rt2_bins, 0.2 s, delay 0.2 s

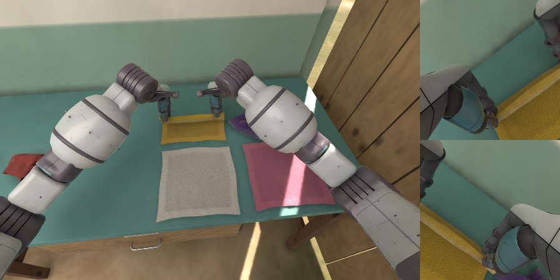R 773 -92 884, -2 0 -100, 100 9 -2, 0, tips 22 46 154, 31 65 156, 6 64 154. L 773 106 884, -2 0 -100, -99 11 2, 0, tips 21 -45 155, 29 -66 156, 6 -65 155. Base. Head -6 52. Camera 183 -8 1451, 62 -6 -78, -10 -99 0

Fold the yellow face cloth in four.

0 122 128 119 128 128 128 255 128 128 128 128 128 128 128 128 128 121 128 119 128 128 128 255 128 128 128 128 128 128 128 128 128 128 128 128 128 128
